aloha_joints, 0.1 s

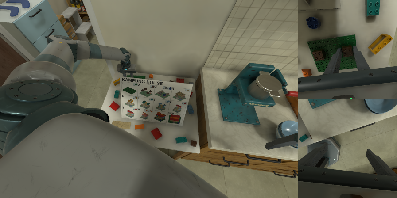R joints 122 65 -136 130 89 -69 61, 443 -359 311, 0 0 -100, 0 -100 0, 128. L joints 57 60 -90 75 80 -58 -130, 558 537 26, 0 0 -100, -53 85 0, 39. Torso joints 829. Base. Head 34 58. Camera 112 39 799, 43 30 -85, 56 -83 0
[0.987, 1.041, -1.567, 1.306, 1.393, -1.009, -2.266, 0.30, 2.130, 1.126, -2.378, 2.277, 1.558, -1.199, 1.061, 1.00, 0.829, 0.000, 0.000, 0.000, 0.597, 1.018]

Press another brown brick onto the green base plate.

[1.008, 1.052, -1.580, 1.327, 1.397, -1.016, -2.257, 0.36, 2.129, 1.126, -2.379, 2.277, 1.556, -1.198, 1.062, 1.00, 0.830, 0.000, 0.000, 0.000, 0.598, 1.018]
